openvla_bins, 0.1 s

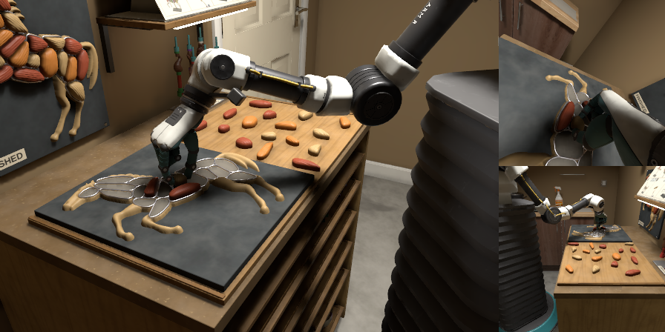R -141 20 834, 1 88 48, -78 30 -54, 11, tips 16 29 124, 16 65 125, 7 45 62, -10 43 56, -22 42 51. Base. Camera 471, -1 -88 -47

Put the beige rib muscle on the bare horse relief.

128 130 129 128 128 128 0 128 128 128 128 128 128 128 128 128 128 128 128 128 128 128 128 128 128
